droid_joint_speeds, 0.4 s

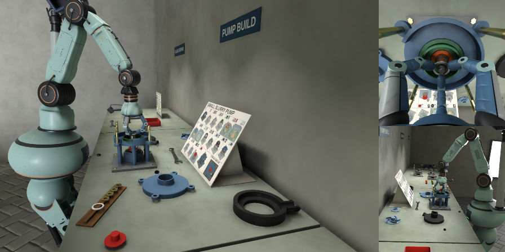R joints 28 13 129 5 33 -92, 320 -168 986, 1 0 -100, 49 87 0, 29, tips 0 -23 132, 20 10 133, -19 10 132. Torso joints 312. Base. Camera 283 -1247 1258, 27 94 -22, 96 -27 1

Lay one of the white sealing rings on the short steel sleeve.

[0.01, 0.04, -0.01, 0.01, 0.00, -0.01, 0.90, 0.000, 0.000, 0.000, 0.000, 0.000, 0.000, 0.000, 0.000, 0.000, 0.000, 0.000, 0.000, 0.000]
